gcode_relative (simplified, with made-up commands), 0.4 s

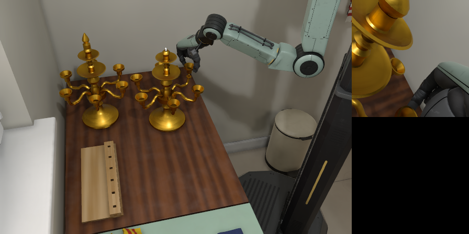R 485 23 223, -3 -16 -99, 94 -34 3, 27, tips 19 23 149, 20 84 150, 8 54 76, -13 52 68. Base. Camera 12 1094 1009, 33 -66 -68, -89 -45 0

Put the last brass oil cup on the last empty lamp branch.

G91 G1 X0.0 Y-0.2 Z-2.1 A0.2 B0.6 C0.0 S11.6
